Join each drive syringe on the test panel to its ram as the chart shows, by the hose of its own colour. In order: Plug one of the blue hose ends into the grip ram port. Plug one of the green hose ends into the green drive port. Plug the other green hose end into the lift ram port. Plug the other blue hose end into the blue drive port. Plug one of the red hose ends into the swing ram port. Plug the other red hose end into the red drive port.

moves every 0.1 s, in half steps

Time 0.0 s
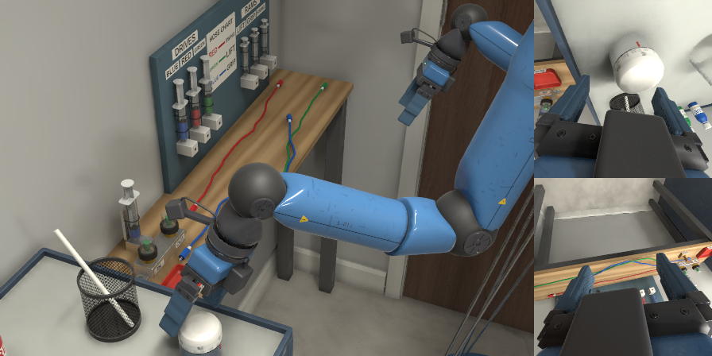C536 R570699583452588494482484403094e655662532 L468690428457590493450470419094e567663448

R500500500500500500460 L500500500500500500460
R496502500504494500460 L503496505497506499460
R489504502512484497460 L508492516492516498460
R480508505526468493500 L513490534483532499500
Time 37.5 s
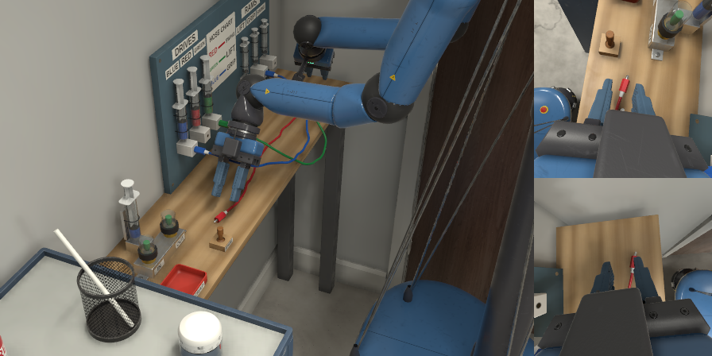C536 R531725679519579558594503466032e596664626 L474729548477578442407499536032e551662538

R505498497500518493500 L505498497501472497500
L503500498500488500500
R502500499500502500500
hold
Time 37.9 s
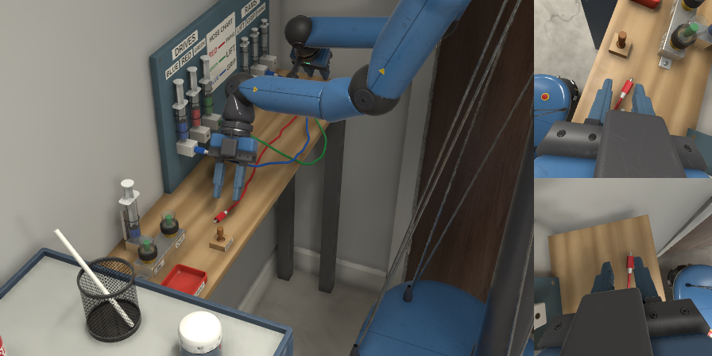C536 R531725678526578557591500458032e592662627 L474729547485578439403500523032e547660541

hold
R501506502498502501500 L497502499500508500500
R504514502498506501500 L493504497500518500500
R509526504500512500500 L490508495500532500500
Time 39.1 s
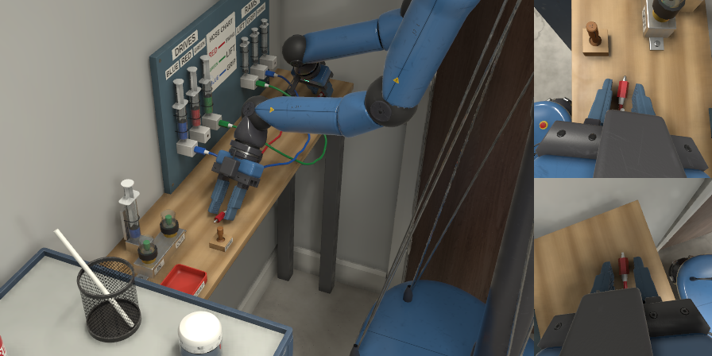C536 R535740680534578552584500445032e584659630 L471740546465578449418500557032e554663536

hold
R500500500
hold
hold
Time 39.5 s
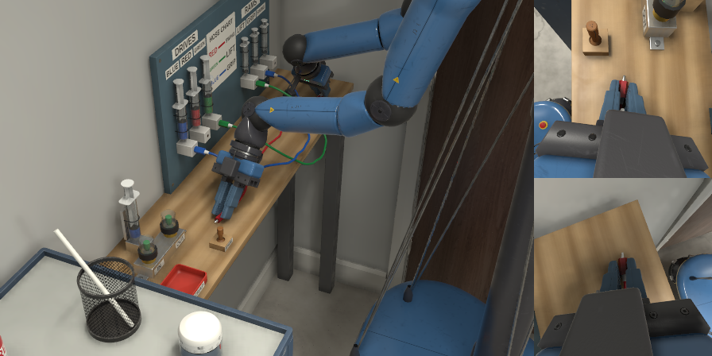C536 R535740680534579552584500445014e584659630 L471740546465578449418500557013e553663536

hold
hold
R500490500 L500492500
R500478500500498500500 L501478502500502500500
R496462500500484500500 L501454506500510500500
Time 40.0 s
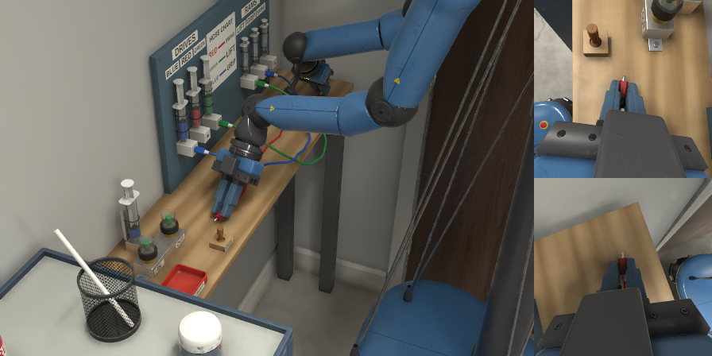C536 R534737680533579552584500446013e586660630 L471738546465578449418500557013e555663535

R491448501502466499500 L500430512500522500500
R485440498502450499500 L499412522500536500500
R479440496500438500500 L501404532498548501500
R475452494500432500500 L505418546498556501500
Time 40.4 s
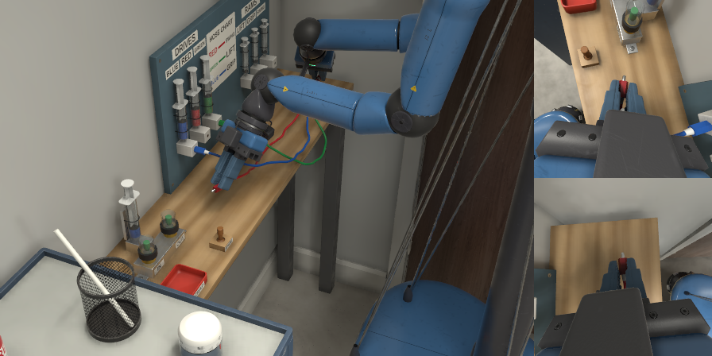C536 R531725680514579560598500478013e599664626 L471720551453578460435500576013e564666529

R473464493501432502500 L507440561500560500500
R471474492501432502500 L508464568500562500500
R470480490502432499500 L510480571500564500500
R471484487502432499500 L515488575500564500500
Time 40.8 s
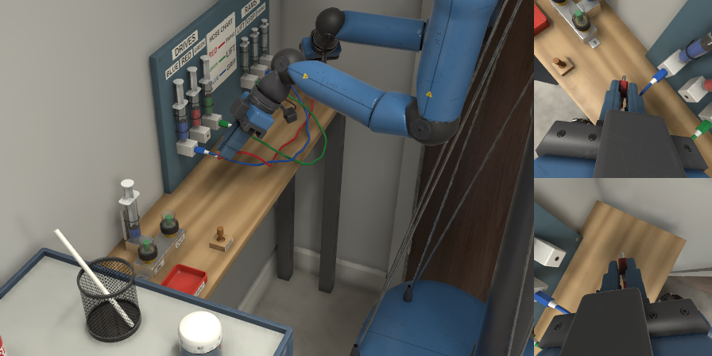C536 R525719678482579559596500529013e612666622 L473711565440578485477500597013e572666525

R472484484500432500500 L517492578500564500500
R473486483499432503500 L518498571500564500500
R473488483501432502500 L512502563503562501500
R472488484500436500500 L503516552503546501500
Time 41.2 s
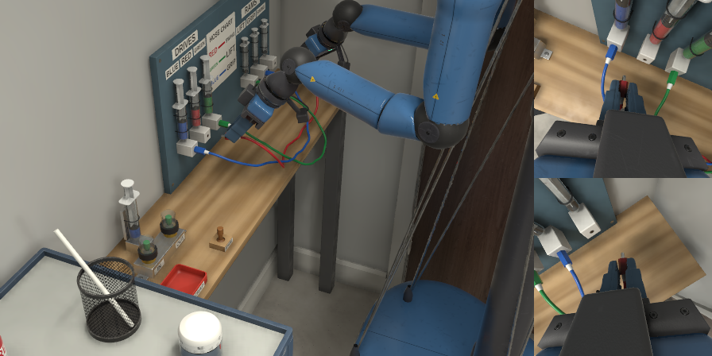C536 R519716674455579543569500573013e620667620 L476710581440578515524500597013e574667522

R469490488500444500500 L495530538500530500500
R471496494500458500500 L491530524500518500500
R478504502500472500500 L490520511502510499500
R488504503 L495510503
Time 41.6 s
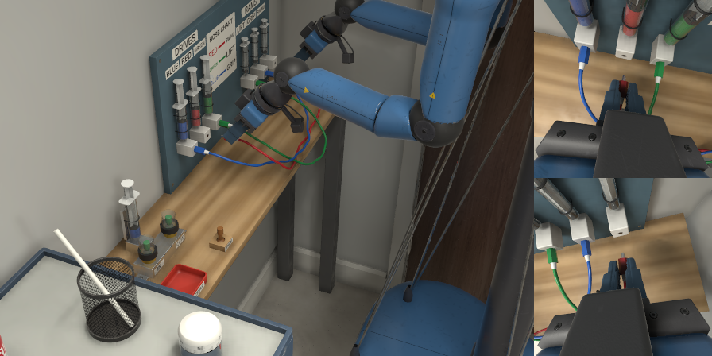C536 R513715673444579527543500590013e617667621 L475715586442578524539500592013e572667524

L500502500500502500500
hold
hold
R502500499
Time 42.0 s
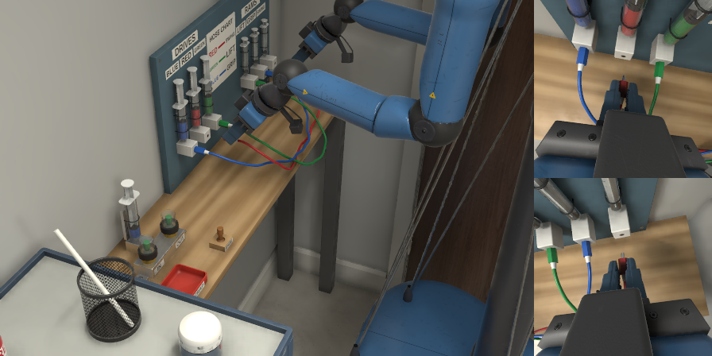C536 R513715673443579525541500591013e617667622 L475716586443578525540500592013e572667524

hold
R498500501500498500500 L497500499
R495500503 L493500500
R489502509499496498500 L487500501
